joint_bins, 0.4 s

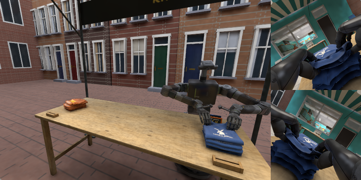R joints 103 28 -110 115 5 -71 112, 585 -11 81, 59 21 -78, 79 6 61, 11, tips 16 35 124, 21 61 125, 4 61 125, -12 60 121, -28 62 109. L joints 73 49 -73 115 8 -45 77, 607 113 82, 55 -29 -78, -77 17 -61, 14, tips 16 -34 124, 21 -62 125, 4 -63 125, -13 -63 122, -27 -64 110. Torso joints 182. Base. Camera 1583 -240 545, -92 -33 -22, -34 94 0

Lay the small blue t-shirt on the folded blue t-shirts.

131 129 130 128 139 131 124 85 128 119 128 128 132 128 128 132 128 128 133 128 128 134 128 134 128 126 127 141 126 124 91 128 137 127 128 124 128 128 125 128 128 124 128 128 124 128 128 128 128 128
